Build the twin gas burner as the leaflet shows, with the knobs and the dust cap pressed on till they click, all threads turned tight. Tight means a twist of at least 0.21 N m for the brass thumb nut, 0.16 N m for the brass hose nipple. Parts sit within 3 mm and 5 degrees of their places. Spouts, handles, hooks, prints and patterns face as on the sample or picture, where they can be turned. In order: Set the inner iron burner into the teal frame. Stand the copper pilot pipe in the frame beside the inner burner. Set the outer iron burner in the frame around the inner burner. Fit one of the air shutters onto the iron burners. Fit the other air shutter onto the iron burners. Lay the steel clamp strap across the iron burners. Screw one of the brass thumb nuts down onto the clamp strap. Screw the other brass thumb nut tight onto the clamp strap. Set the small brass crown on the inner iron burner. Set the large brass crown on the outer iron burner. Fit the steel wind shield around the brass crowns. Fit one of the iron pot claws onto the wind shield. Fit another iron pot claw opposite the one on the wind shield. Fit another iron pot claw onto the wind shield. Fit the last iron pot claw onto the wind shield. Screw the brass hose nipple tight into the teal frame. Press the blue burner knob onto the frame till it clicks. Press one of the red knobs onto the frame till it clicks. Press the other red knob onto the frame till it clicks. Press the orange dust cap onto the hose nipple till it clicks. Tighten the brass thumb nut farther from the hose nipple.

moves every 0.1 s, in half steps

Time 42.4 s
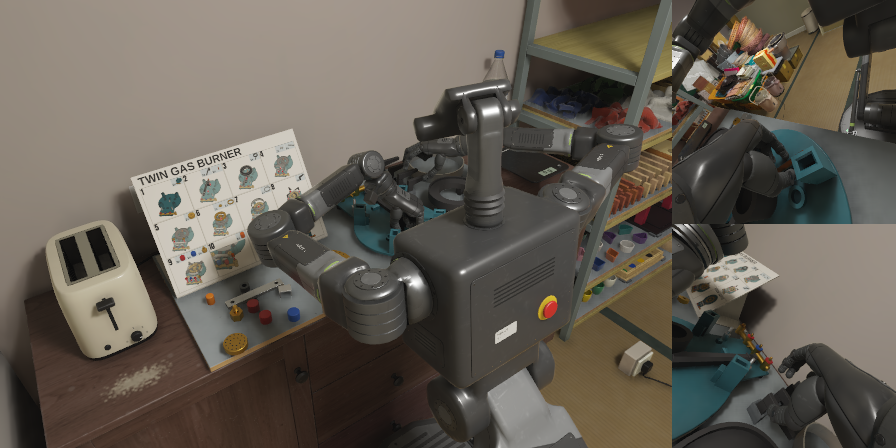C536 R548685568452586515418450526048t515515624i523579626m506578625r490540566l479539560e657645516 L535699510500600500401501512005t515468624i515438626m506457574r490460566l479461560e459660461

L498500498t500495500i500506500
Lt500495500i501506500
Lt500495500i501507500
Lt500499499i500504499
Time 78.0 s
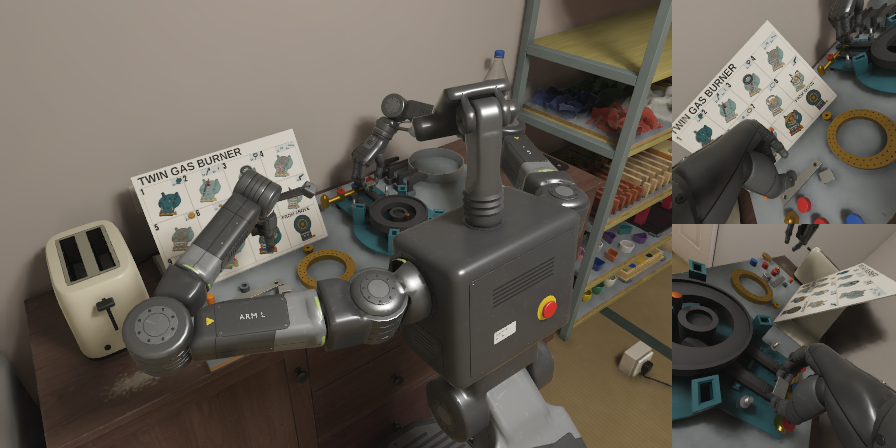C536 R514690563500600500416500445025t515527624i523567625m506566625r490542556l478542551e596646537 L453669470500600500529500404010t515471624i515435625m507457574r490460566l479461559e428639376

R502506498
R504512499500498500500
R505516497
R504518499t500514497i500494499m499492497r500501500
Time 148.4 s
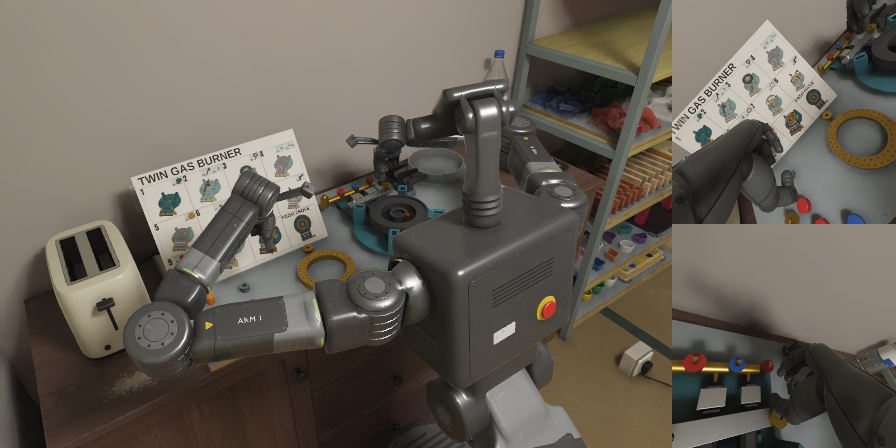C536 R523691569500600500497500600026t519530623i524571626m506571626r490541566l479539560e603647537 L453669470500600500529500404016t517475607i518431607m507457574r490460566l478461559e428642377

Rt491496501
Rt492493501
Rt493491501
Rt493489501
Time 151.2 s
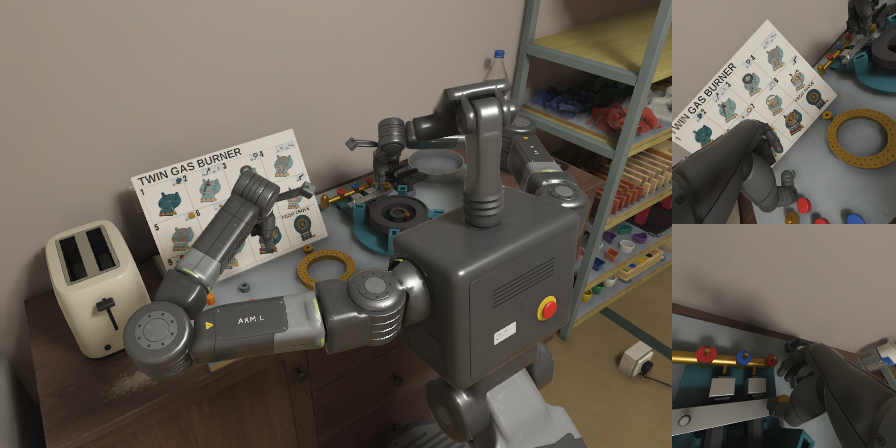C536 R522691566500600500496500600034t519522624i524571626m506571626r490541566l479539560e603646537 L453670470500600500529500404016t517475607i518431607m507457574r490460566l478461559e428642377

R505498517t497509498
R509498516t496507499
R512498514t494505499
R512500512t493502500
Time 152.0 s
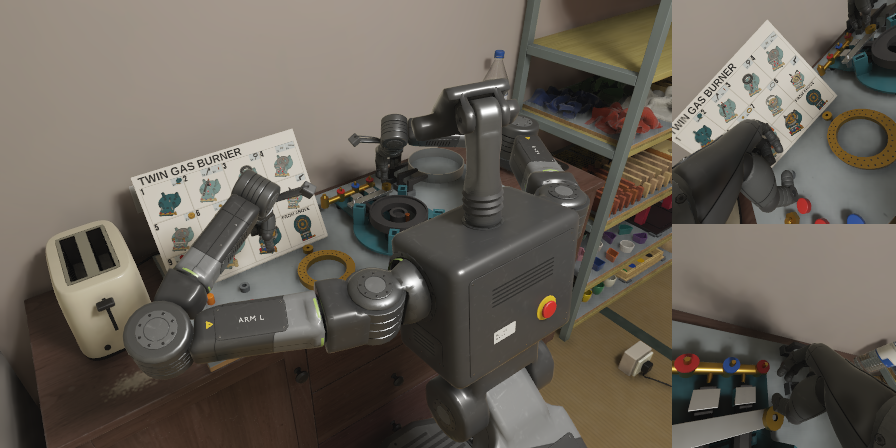C536 R524690570500600500497500600026t516530623i524571626m506571626r490541566l479539560e605646537 L453669470500600500529500404016t517475607i518431607m507457574r490460566l478461559e428642377

R517502497t494490501
R516502493t495489501
R514502488t496487501
R513502486t497485502
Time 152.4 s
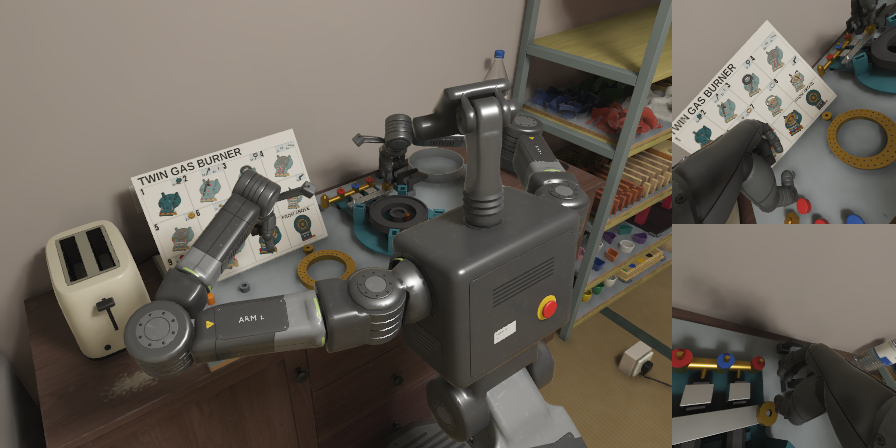C536 R527690570500600500497500600027t511529623i524571626m506571626r490541566l479539560e607647537 L453669470500600500529500404016t517475607i518431607m507457574r490460566l478461559e428642377

R509502483t499484502
R505502481t501483502
R500502480t504485501
R497500481t507489501
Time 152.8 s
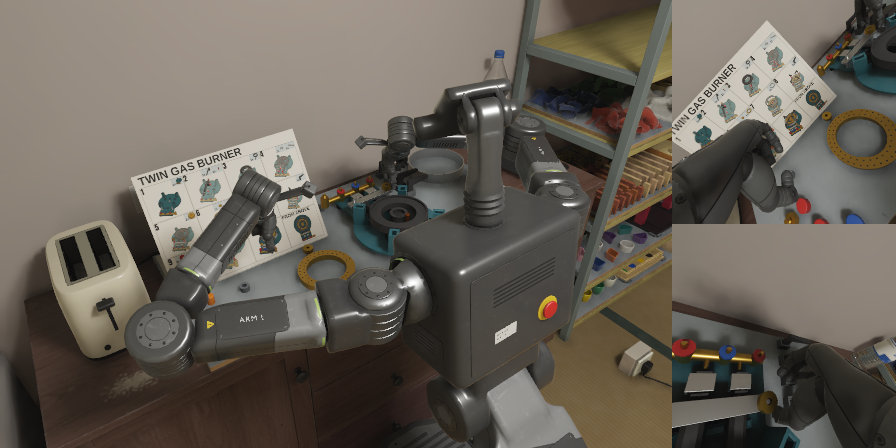C536 R528691567500600500497500600042t508514624i524571626m506571626r490541566l479539560e609647537 L453669470500600500529500404016t517475607i518431607m507457574r490460566l478461559e428642377

R495498485t508495501
R494498487t508500501
R494498489t506504500
R493498491t504506500
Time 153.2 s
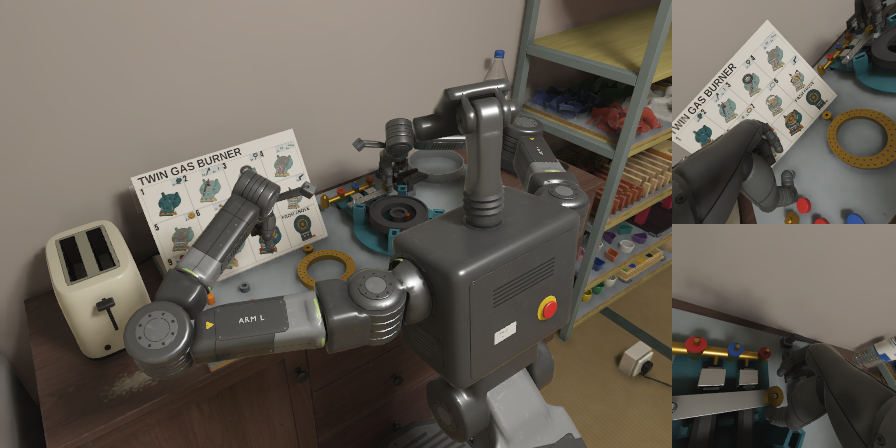C536 R527691564500600500496500600044t516512625i524571626m506571626r490541566l479539560e607647537 L453669470500600500529500404016t517475607i518431607m507457574r490460566l478461559e428642377

R493498495t502507500
R492498499t501508500
R492498501t500508499
R491498503t499509499
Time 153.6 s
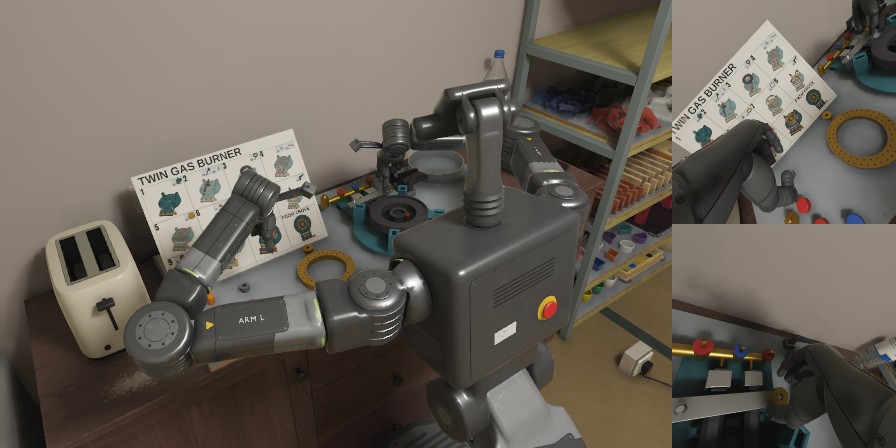C536 R525691564500600500496500600040t517516625i524571626m506571626r490541566l479539560e605647537 L453669470500600500529500404016t517475607i518431607m507457574r490460566l478461559e428642377

Rt499509499
Rt500509499
Rt500510499
Rt500511499
Rt500512498
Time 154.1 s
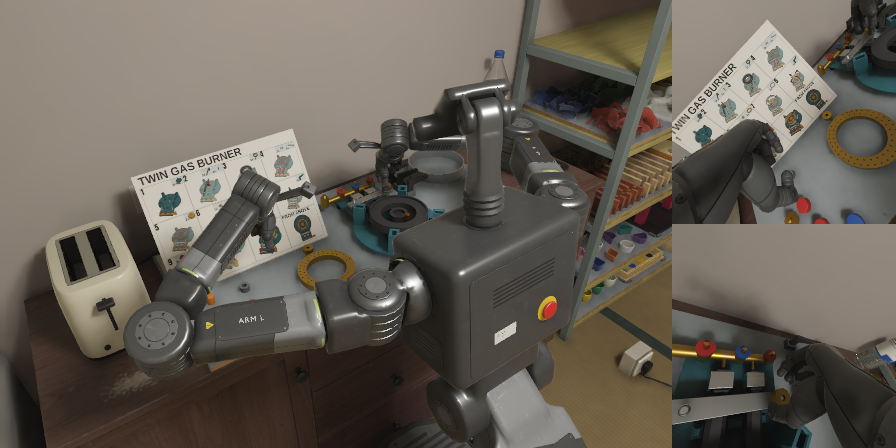C536 R524691564500600500496500600039t515518625i524571626m506571626r490541566l479539560e605647537 L453669470500600500529500404016t517475607i518431607m507457574r490460566l478461559e428642377

R501496506e500492500
R498496510t500512498
R498496514t500512498
R499498516t499513498
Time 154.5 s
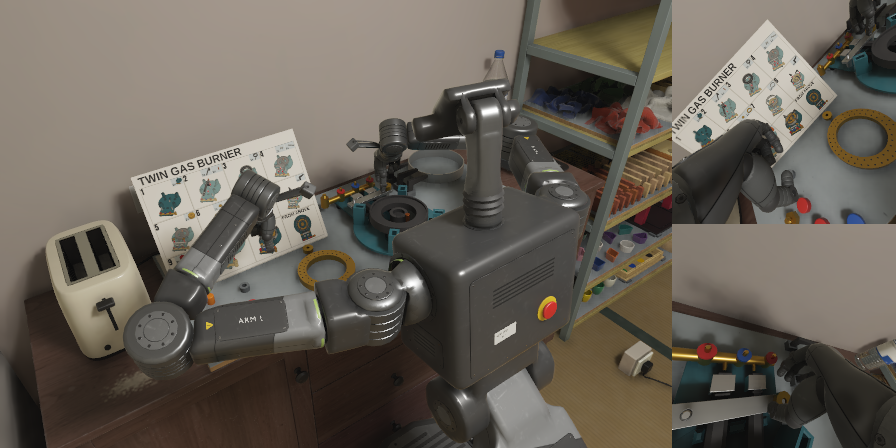C536 R523691565500600500496500600038t517518625i524571626m506571626r490541566l479539560e603646537 L453669470500600500529500404016t517475607i518431607m507457574r490460566l478461559e428642377

R503498517t498514497
R507498517
R509498516t495509498
R510498514t494504499
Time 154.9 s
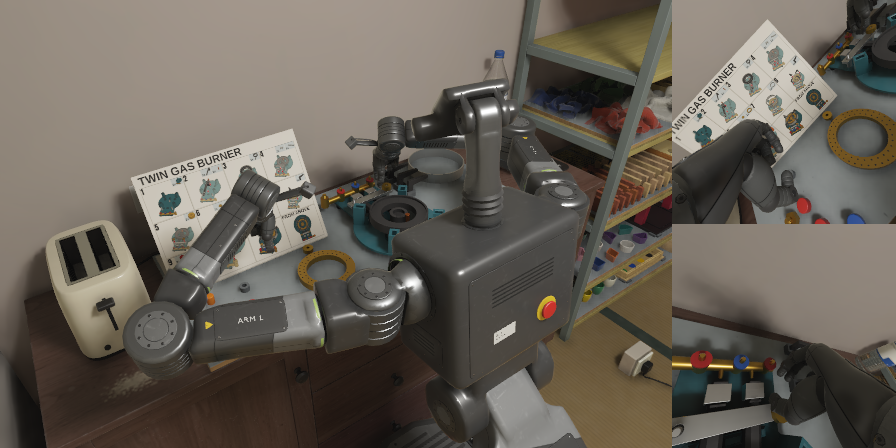C536 R522691568500600500497500600026t519530623i524571626m506571626r490541566l479539560e603646537 L453670470500600500529500404016t517475607i518431607m507457574r490460566l478461559e428642377

R512498512t493500500
R513500508t493497501
R515500505t494494501
R516500503t495493501
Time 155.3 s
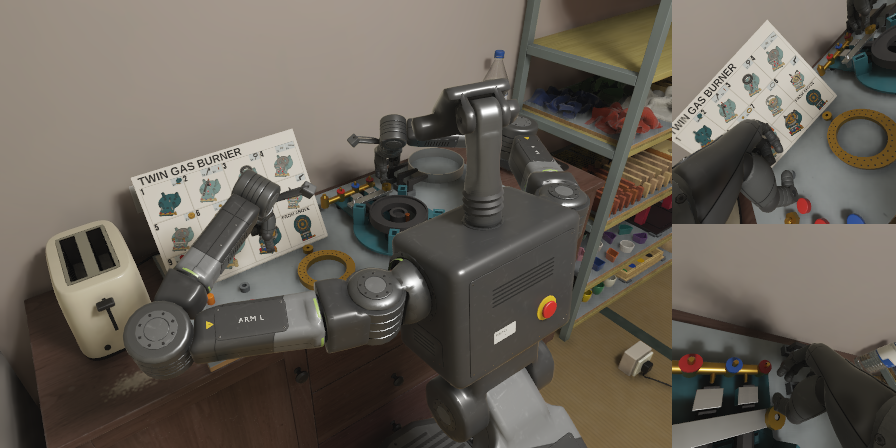C536 R524690570500600500497500600025t515531623i524571626m506571626r490541566l479539560e604646537 L453669470500600500529500404016t517475607i518431607m507457574r490460566l478461559e428642377

R516500501t496491501
R517502497t496490501
R516502493t497489502
R514502488t497487502
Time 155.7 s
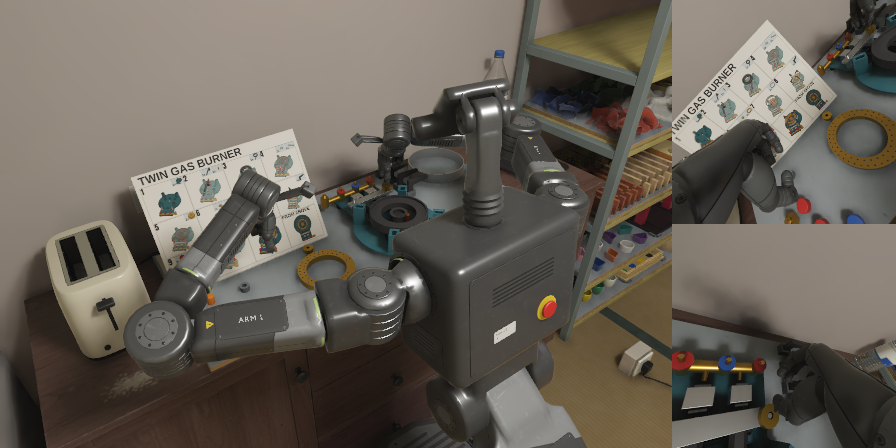C536 R526690570500600500497500600027t513530623i524571626m506571626r490541566l479539560e607646537 L453669470500600500529500404016t517475607i518431607m507457574r490460566l478461559e428642377

R513502486t498486502
R509502481t499484502
R505502481t501483502
R500502478t503483502
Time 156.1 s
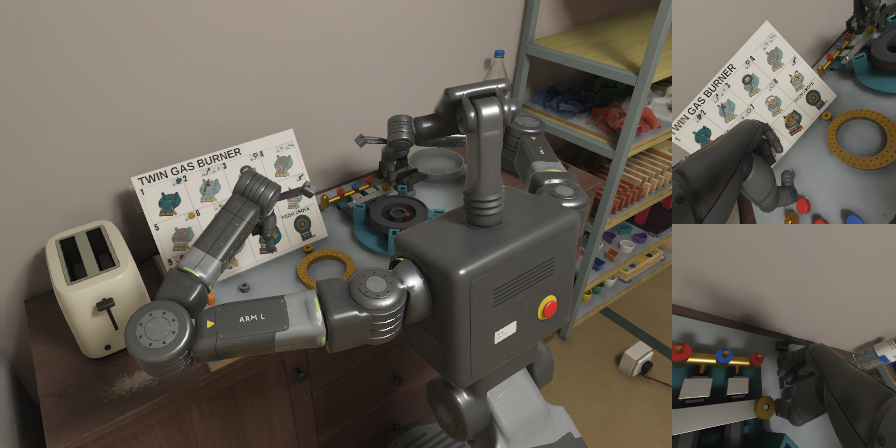C536 R529690569500600500497500600032t509524624i524571626m506571626r490541566l479539560e609647537 L454669470500600500529500404016t517475607i518431607m507457574r490460566l478461559e428642377

R498502479t505486501
R494502479t506486501
R492502478t508485501
R488502478t509484501
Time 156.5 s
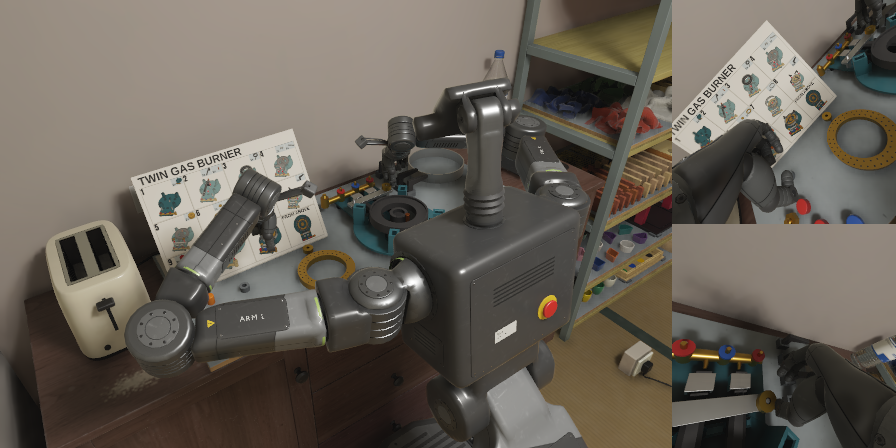C536 R529690567500600500497500600031t509525623i524571626m506571626r490541566l479539560e609647537 L454669471500600500529500404016t517475607i518431607m507457574r490460566l478461559e428642377

R483500479t510483502
R482498487t512491501
R491498494t503503500
Rt497511500
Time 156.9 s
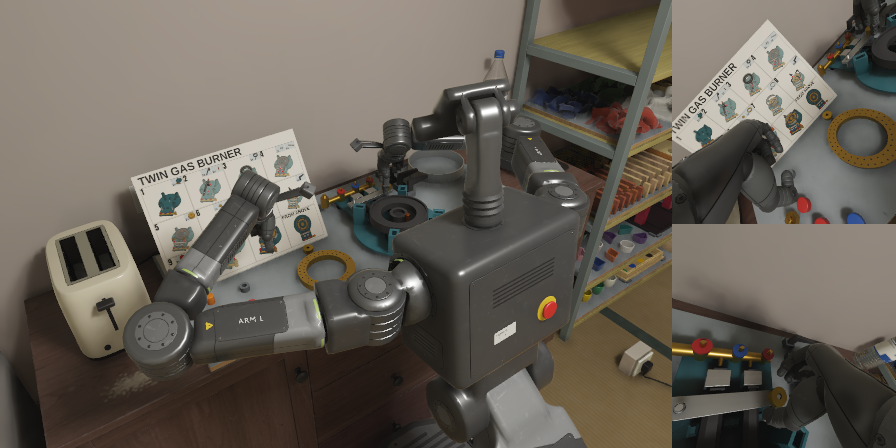C536 R525691564500600500496500600047t520509625i524571626m506571626r490541566l479539560e606647537 L453669470500600500529500404016t517475607i518431607m507457574r490460566l478461559e428642377

Rt495512500
hold
Rt498507499
Rt498504499i500497500m500496500
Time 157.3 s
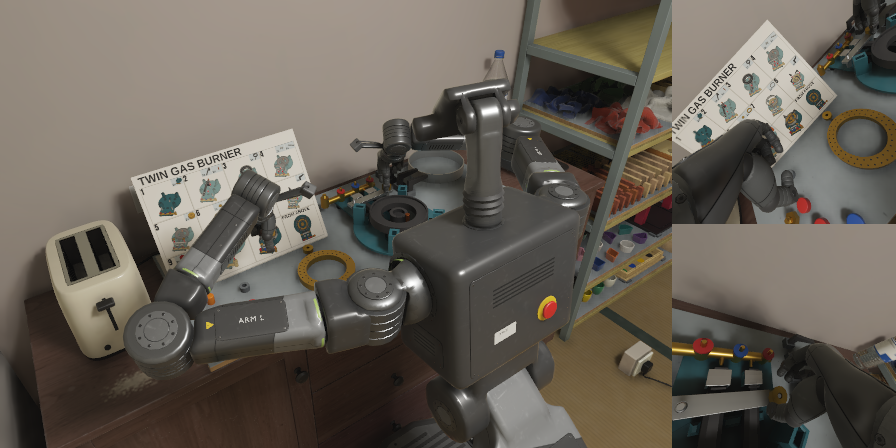C536 R525691563500600500496500600039t517517625i524571626m506571626r490541566l479539560e606647537 L453669470500600500529500404016t517475607i518431607m507457574r490460566l478461559e428642377

R504500489t498503499i500491500m500491500
R504500478t499508499i500498500m500498499e502494500
R503500480t500521496i499493498m500493497r500500498l500500498
Rt503534489i498487495m499487494r500500497l501500497
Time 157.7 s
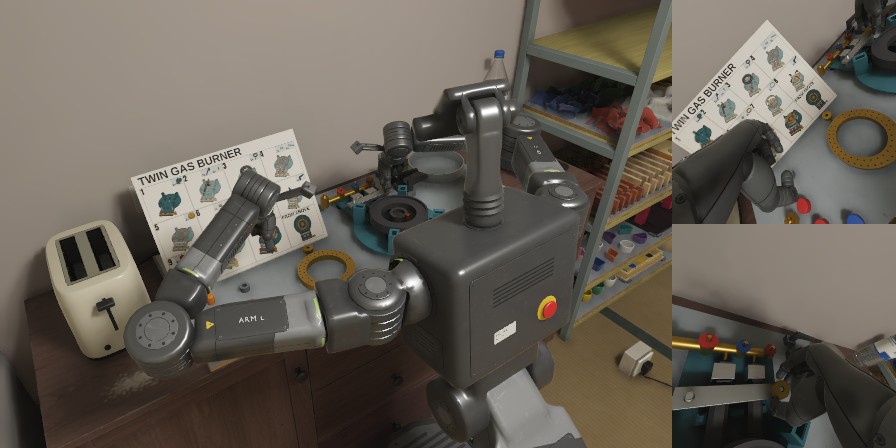C536 R525691561500600500497500600023t515527624i523565625m506565625r490540565l479539559e606646537 L453669470500600500529500404016t517475607i518431607m507457574r490460566l478461559e428642377

Rt500497501i500499501m500501501r500500501l500500501
R502498498500504500500t500507498i500497499m500495498r500500501l500500501
R502498498500526500500t502523492i499489496m500487495r500500499l500501499
R502500498500550500500t504537483i497482493m499481491r500500497
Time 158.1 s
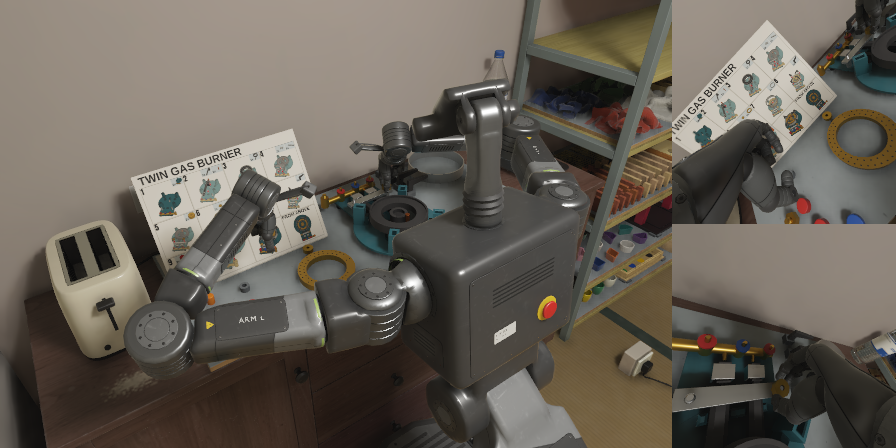C536 R525691561500600500503500600019t515530623i524563624m507565625r490540564l478539558e604646537 L453669470500600500529500404016t517475607i518431607m507457574r490460566l478461559e428642377

R502500498500562500500r500500497l501501497e443490500
R502500498498564500500t506536483i497482494m499479491r500500497e442466496
R504500499498566500500i498482493m499478490r500500497l501501498e444450492
R504500499500566500500r500500497l500500498e439450489
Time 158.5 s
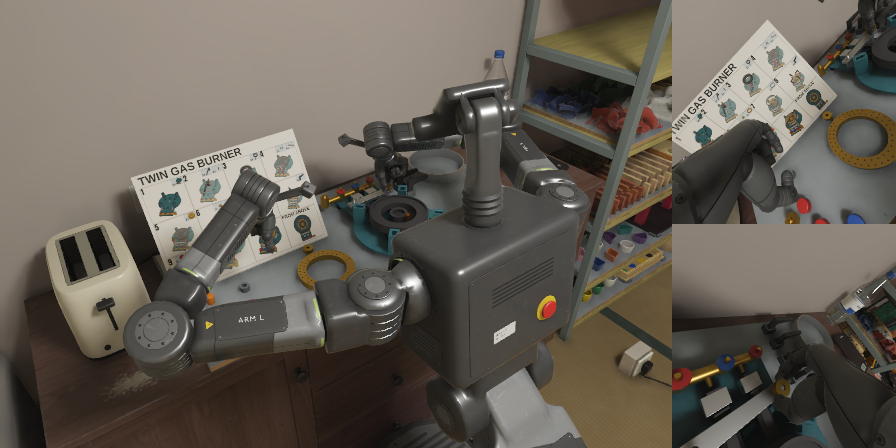C536 R525691561500600500546500589017t511531623i525561625m507566625r490540561l479540555e593641537 L453669470500600500529500404016t517475607i518431607m507457574r490460566l478461559e428642377

R504500499500566498500t510536483l500500498e442454486
R504500499498566500500t512536483r500501497l500500498e440458483
R507500497498566500500e445458480
R507500497498566500500t514535483l500501498e445464478
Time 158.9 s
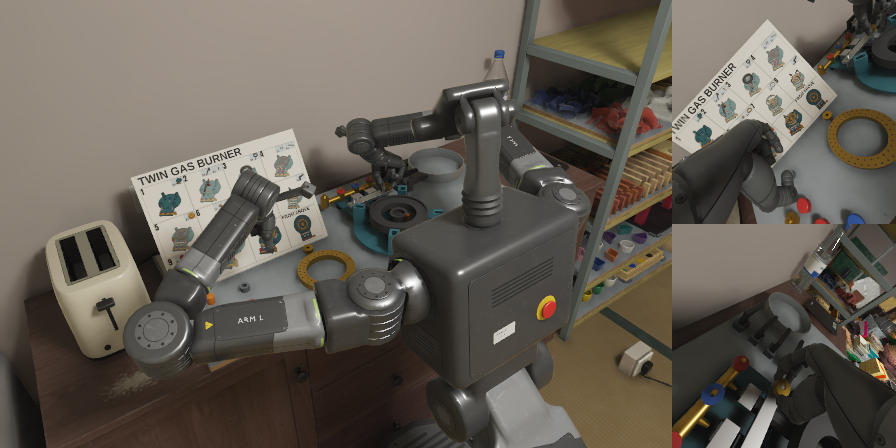C536 R525691561500600500581500559015t509532623i526560624m506565625r490541557l479541553e581632533 L453670470500600500529500404016t517475607i518431607m507457574r490460566l478461559e428642377

R507500497498566500500e445470476
R507498497500562500500t516536482i494484493r500501499e453484480
R505498495500542500500
Rt520536482m499478489r499501499
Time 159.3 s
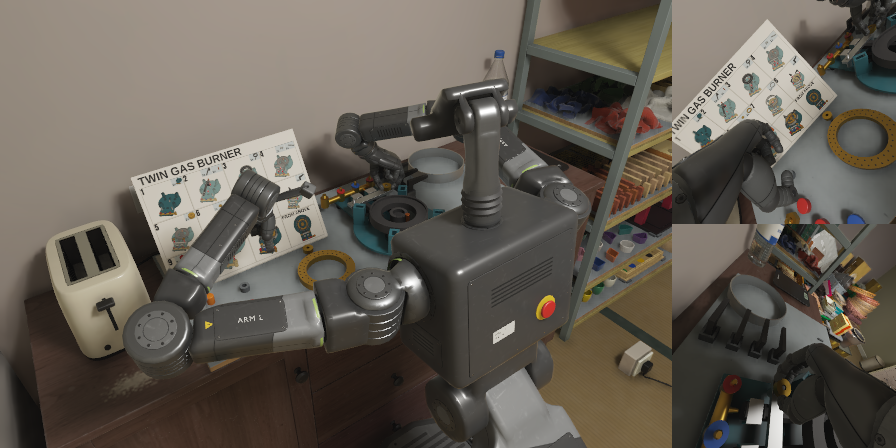C536 R525691561500600501597499523015t506532622i525559624m506565625r490542556l478541551e572628529 L453670470500600500529500404016t517475607i518431607m507457574r490460566l478461559e428642377

hold
Rt521537481
hold
Rt512520493i497492497m501488495
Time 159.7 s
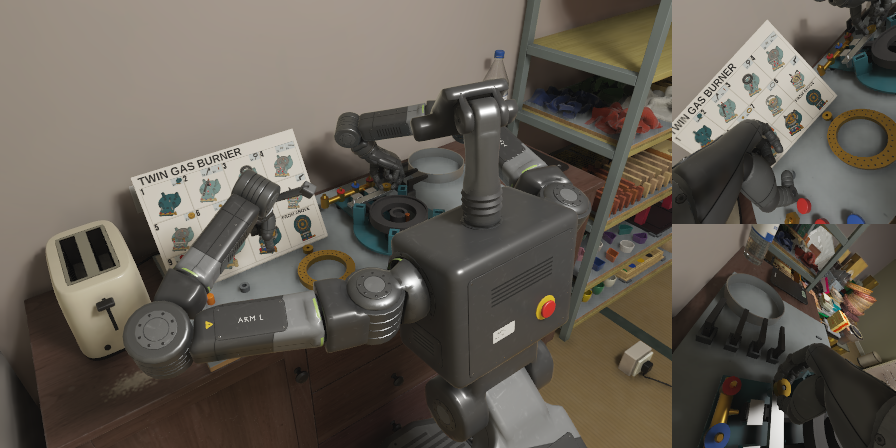C536 R525691561500600501598499522015t508532623i525560624m504565625r490542556l478542551e572628529 L453669470500600500529500404016t517475607i518431607m507457574r490460566l478461559e428642377

R505500493498504502500t499500500i500499500m500499500
Rt499499500i500501500m500501500
R505500493498504500500t500499500m499501500
Rt500499499i499500499m500503500
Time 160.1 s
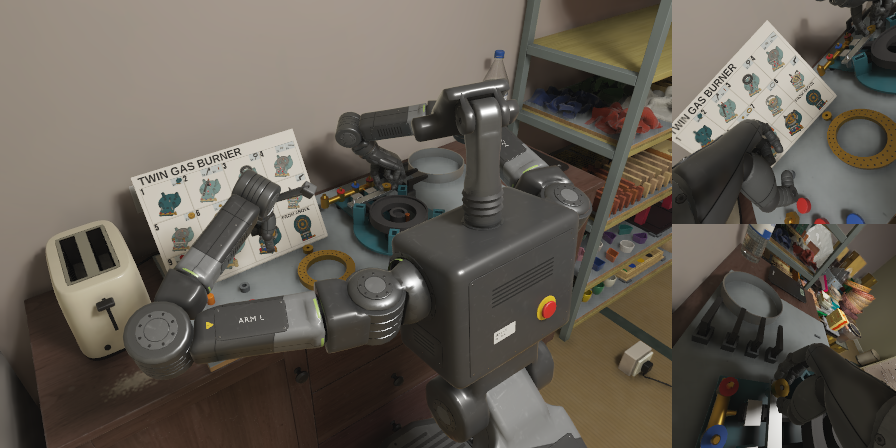C536 R526691561500600500598500520020t507530623i526563625m504566625r490542556l478542551e572628529 L453669470500600500529500404016t517475607i518431607m507457574r490460566l478461559e428642377

Rt500498499i499501499m500503500
Rt503492501i499506500m501506500r500500503l500499501
Rt506494502i499508501m501503500r500499504l501498505
Rt506496502i499506501m501501500r501497504l500499504
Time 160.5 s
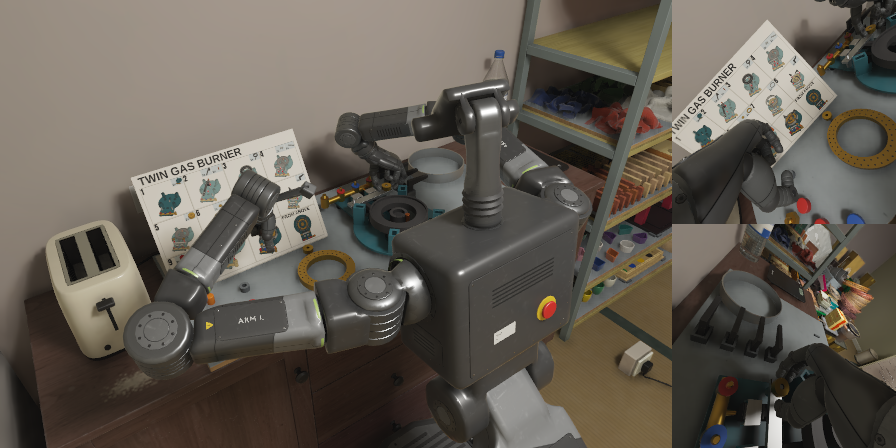C536 R526691560501600500598499520031t510523623i525569625m505571625r490542559l478540553e572628529 L453669470500600500529500404016t517475607i518431607m507457574r490460566l478461559e428642377

Rt504499501i499502501r500499505
Rt503500500r500500504l500500502
Rm501500500r500500504
Rr500500502l501500502
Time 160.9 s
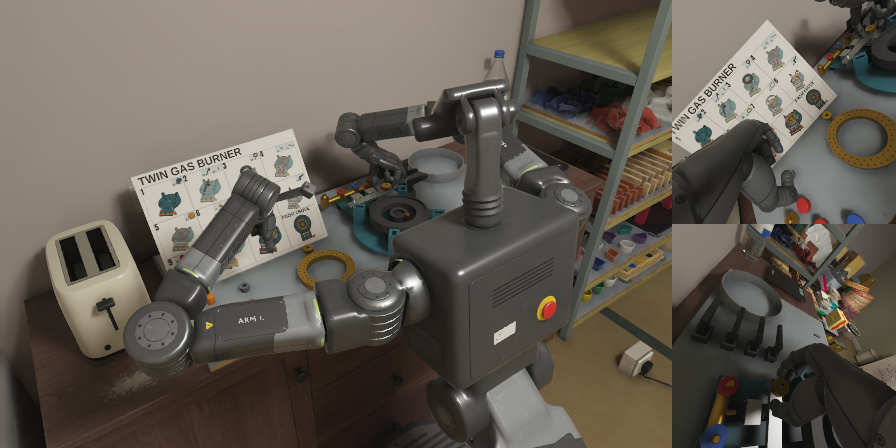C536 R525691560500600500598500520033t515523624i524571626m506571625r490540564l478540557e572628529 L453669470500600500529500404016t517475607i518431607m507457574r490460566l478461559e428642377

R502498500500494502500r500500502
R502498500500468502500l500500502e511470496
R502496498500438500500
R504496499500420500500
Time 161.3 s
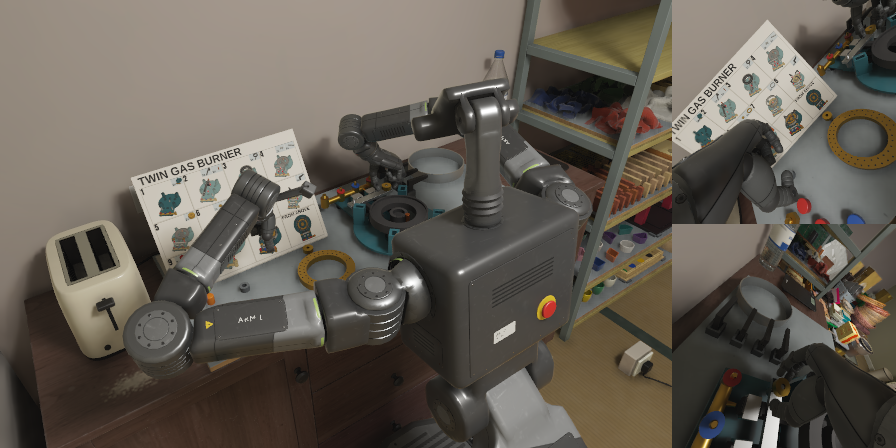C536 R525691561500600500591500541033t515523624i524571626m507571625r490540566l478540559e575623529 L453669470500600500529500404016t517475607i518431607m507457574r490460566l478461559e428642377

R504498499500418500500t500502500i500496500m500498500l501499501e554470507
R502498500500418500500t500508500i500494500m500492500
R502498498500424500500t500511500i500494499m500489500
R502498498500450500500t500504500i500494500m500495500
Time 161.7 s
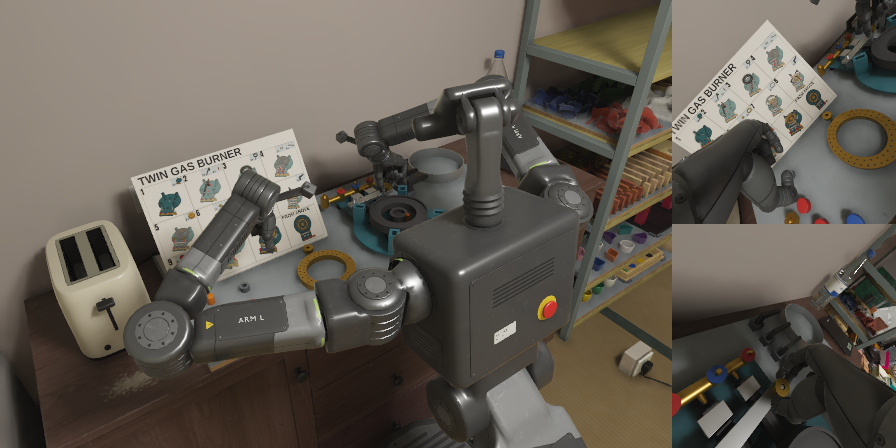C536 R526691561501600500554500584022t515528624i524565625m507565626r490540566l479539560e586619531 L453669470500600500529500404016t517475607i518431607m507457574r490460566l478461559e428642377

Rt500500499i500499500m500499500
Rt500516495i499492498m499493496r500500499l500500499
R500498498500504502500t502531488i497485495m499486493r500500497l500500497
R500498498500520502500t504540481i497480492m499481490l501500497
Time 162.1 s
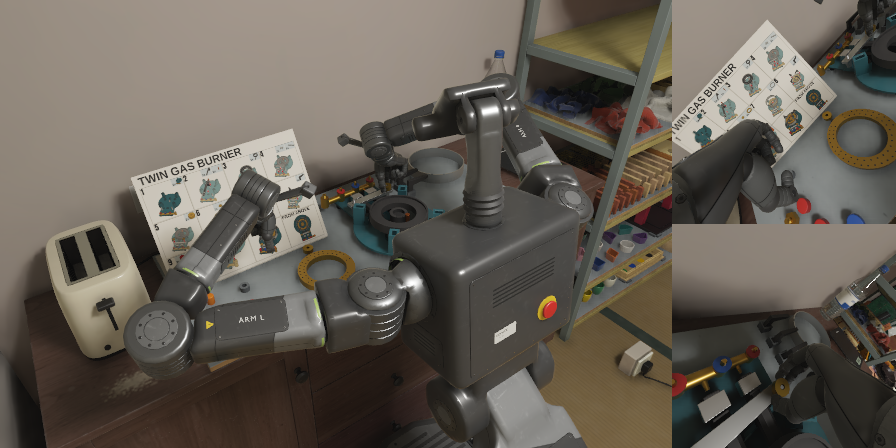C536 R526691560500600500547500588019t516530624i524564626m506564625r490540565l479539558e589618531 L453669470500600500529500404016t517475607i518431607m507457574r490460566l478461559e428642377

R502498498500538500500r500500497l501501497e468504494
R502498498500548500500t503535484m499481491r500500497l501501497
R502496498500548500500t503528489i497486495m500484493r500500497
R504496499500550500500t505530487i496486495m500481492r500500497l500500498
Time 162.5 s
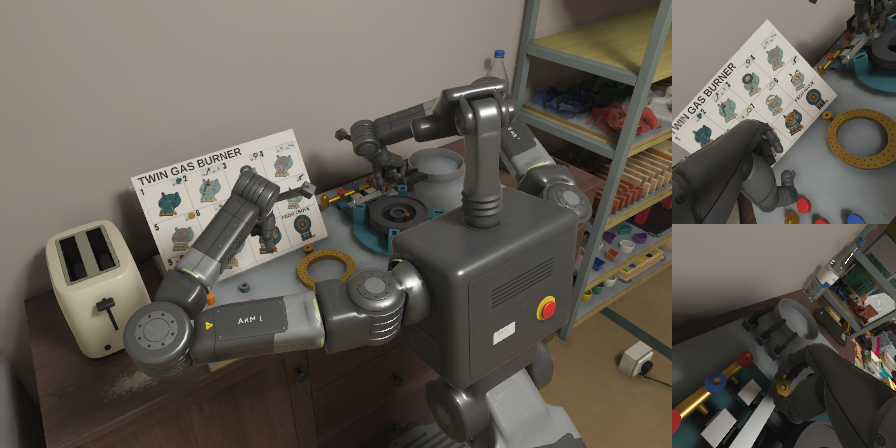C536 R525691561500600500571500571017t511531624i525561625m506565625r490540561l479540555e582620530 L453670470500600500529500404016t517475607i518431607m507457574r490460566l478461559e428642377

R505498497500550500500t508534484i496485494m499479490r500501497l500500498
R505498495500550500500t511538481i496483493m498477488l500500498e463514493
R507498495498550500500m498476488r500501498l500501498
R507496493498550500500t515537482m496475488r500501498
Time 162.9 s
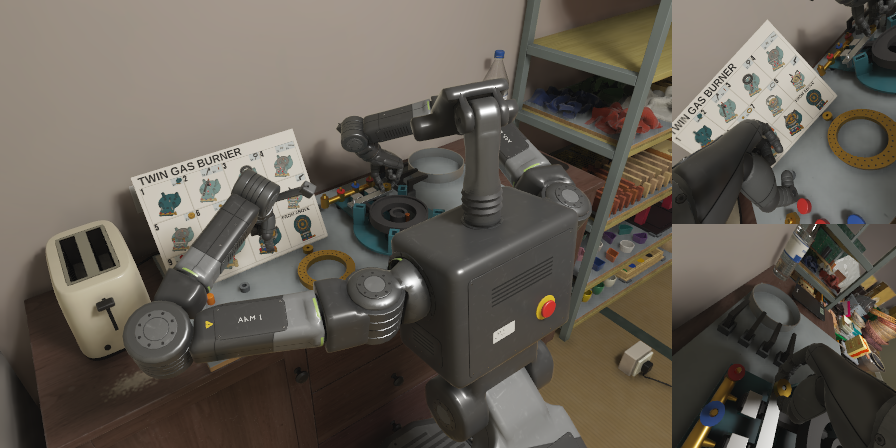C536 R525691561500600500591500542016t507532623i524560624m512566625r490541558l479540552e575623529 L453669470500600500529500404016t517475607i518431607m507457574r490460566l478461559e428642377

R505496493498548500500t517538481l500501499
R506498491498532500500t519537482i498487494r499501499l500501499
Rt521535483i498488495m497476488r499501499
Rt522534485m498477489
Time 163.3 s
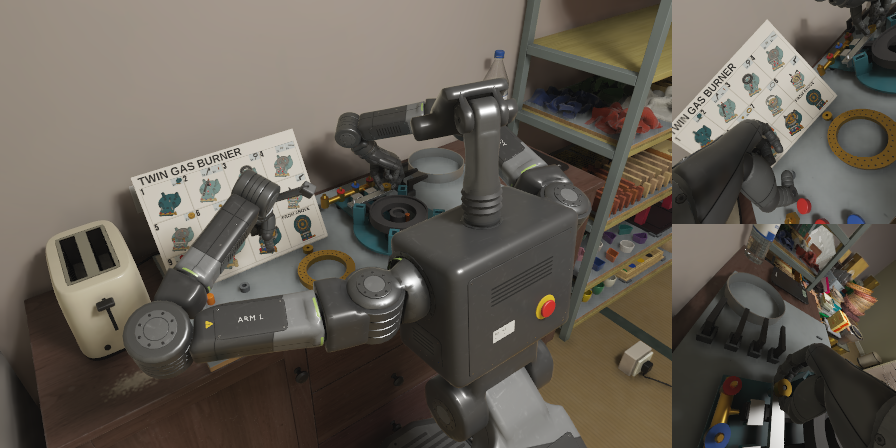C536 R525691561500600500597500522014t505533622i526558624m508566626r490542556l478542551e572626529 L453670470500600500529500404016t517475607i518431607m507457574r490460566l478461559e428642377

R505496493t522533485
Rt521532485i495488495r500501500
R505496493500504500500t511517495i497494498m497488495
Rt499500500i500499500m501500500r500499500
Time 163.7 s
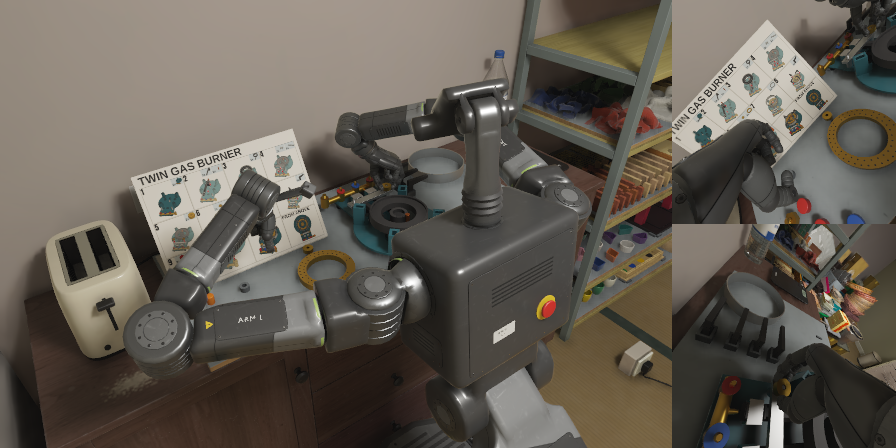C536 R525691561500600500598500522016t507532623i526559624m509566626r490543556l478542551e572626528 L453669470500600500529500404016t517475607i518431607m507457574r490460566l478461559e428642377

R505498493498504500500t499499500i500501500m501501500r500499500
R505498495498504500500t500499500i500501500m501501500
Rt500499499i499502499m500501499
Rt500498499i499501499m500502499
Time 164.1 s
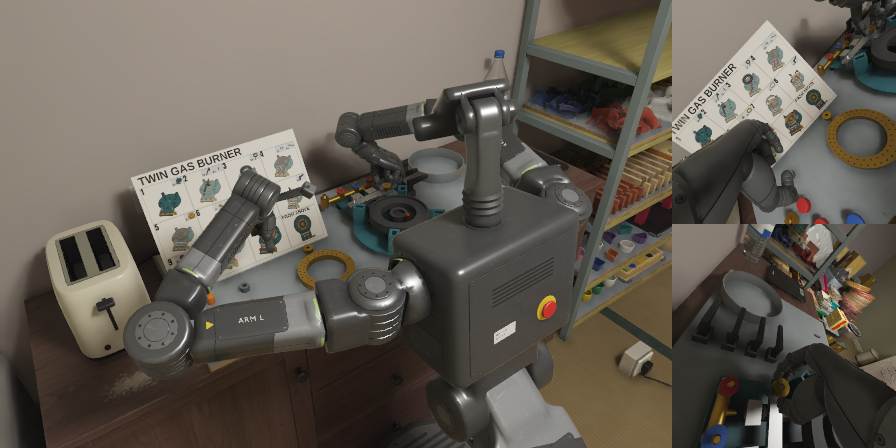C536 R526691561500600500598500520021t506530623i527563625m510568626r490542556l478542551e572626528 L453669470500600500529500404016t517475607i518431607m507457574r490460566l478461559e428642377

Rt503492501i499507500m499506500r500500503l500499503
Rt506493501i499508500m498504500r500499504
Rt507495501i497506500m498501500r500499507l501498506
Rt505499501i498502501m498498500l500499504
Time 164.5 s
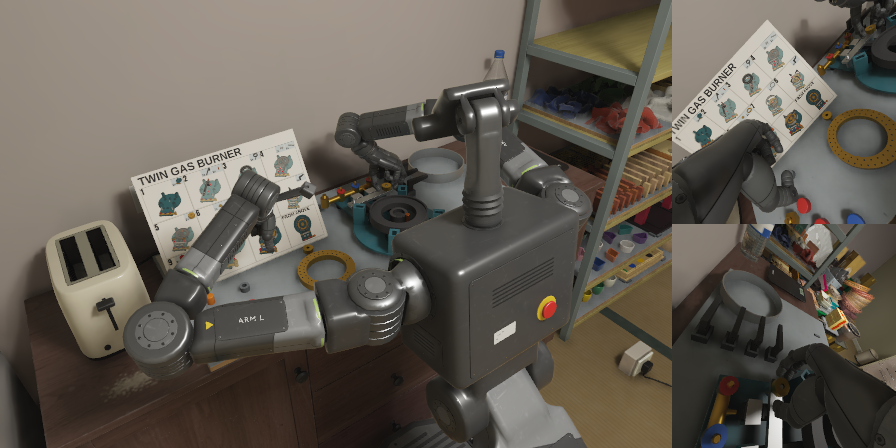C536 R525691560500600500598500520034t512523624i525571625m508573625r490541561l478540554e571626528 L453670470500600500529500404016t517475607i518431607m507457574r490460566l478461559e428642377

Rr500499504l500500503
Rr500500502l500500502
Rt501500500r500500502
R502496498
R502484498l501500501
